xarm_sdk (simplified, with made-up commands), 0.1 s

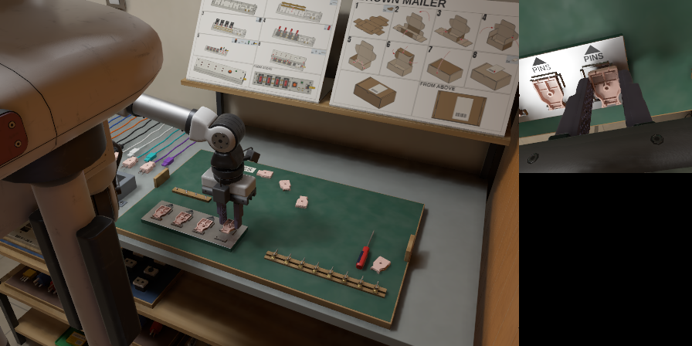R 569 -71 865, 0 0 -100, 1 -100 0, 28. Base. Camera -130 -481 1505, 76 37 -54, 43 -90 0
arm.set_servo_cartesian([568.8, -71.2, 865.4, 179.8, 0.2, 0.6])
arm.set_gripper_position(215)
base.move(0.0, 0.0, 0.0)

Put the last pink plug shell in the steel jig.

arm.set_servo_cartesian([564.1, -62.0, 861.4, 179.8, 0.3, -0.3])
arm.set_gripper_position(170)
base.move(-0.2, 0.1, 0.0)
